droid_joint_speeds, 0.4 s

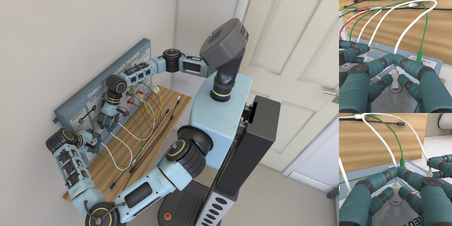R joints 83 10 -88 79 89 -64 -20, 492 118 252, 7 44 -90, 2 90 44, 0, tips 19 -2 131, 19 7 132, -19 12 131, -19 -10 131. L joints 47 58 -44 97 99 -78 -61, 492 206 251, 6 -59 -81, 1 81 -59, 0, tips 19 1 131, 19 -8 132, -19 -11 130, -19 10 130. Torso joints 798. Base. Camera 2 545 1016, 26 -62 -74, -90 -43 5

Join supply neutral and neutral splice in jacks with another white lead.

[-0.01, -0.03, 0.02, -0.11, 0.03, -0.01, -0.08, 1.00, 0.000, 0.000, 0.000, 0.000, 0.000, 0.000, 0.000, 0.000, 0.000, 0.000, 0.000, 0.000, 0.08, -0.12, -0.02, -0.17, -0.04, -0.05, -0.05, 1.00, 0.000, 0.000, 0.000, 0.000, 0.000, 0.000, 0.000, 0.000, 0.000, 0.000, 0.000, 0.000, 0.000, -0.001, 0.000, 0.001]
